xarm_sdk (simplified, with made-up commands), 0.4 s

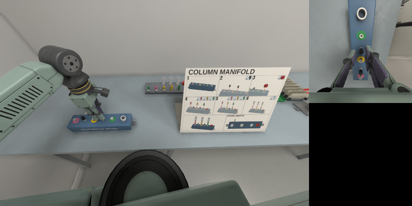R 537 184 101, 0 0 -100, -99 14 0, 24. Base. Head -10 50. Camera 232 -14 485, 64 -11 -76, -18 -98 0
arm.set_servo_cartesian([536.5, 183.8, 101.4, -179.9, 0.1, -97.8])
arm.set_gripper_position(171)
base.move(0.0, 0.0, 0.0)
head.move(-10.1, 49.7)

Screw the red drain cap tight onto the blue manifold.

arm.set_servo_cartesian([567.0, 115.6, 116.5, -180.0, 0.0, -97.9])
arm.set_gripper_position(327)
base.move(-0.2, 0.0, 0.0)
